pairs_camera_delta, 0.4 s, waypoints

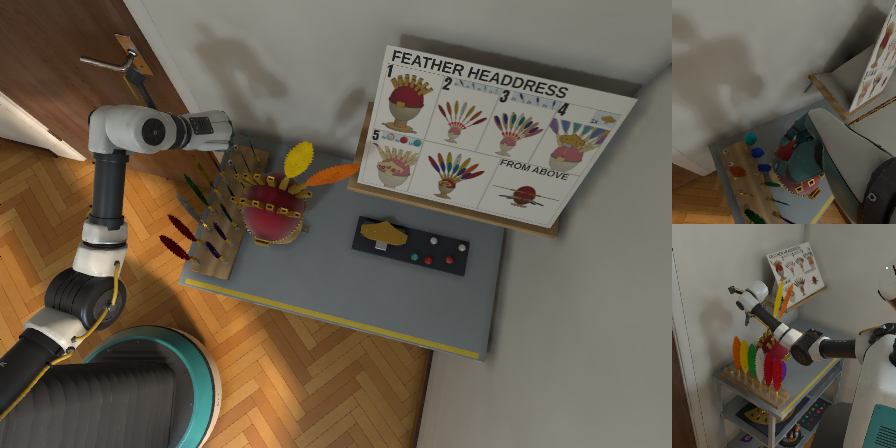R -256 -185 904, -14 10 99, 92 -35 17, 12, tips 15 28 124, 15 66 125, 6 44 74, -10 40 66, -21 39 60. Base. Camera 1171, 1 -28 -96

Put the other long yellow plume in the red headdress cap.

position x=+1 y=+0 z=+0 rotation rx=-0.1 ry=-0.1 rz=+0.1 grip=-1 thumb thumb_x=+0 thumb_y=+1 thumb_z=+0 index index_x=+1 index_y=-1 index_z=+0 middle middle_x=+0 middle_y=+0 middle_z=+0 ring ring_x=+0 ring_y=+0 ring_z=+0 little little_x=+0 little_y=+0 little_z=+0 | base forward=-31 left=+48 turn_left=+0.8
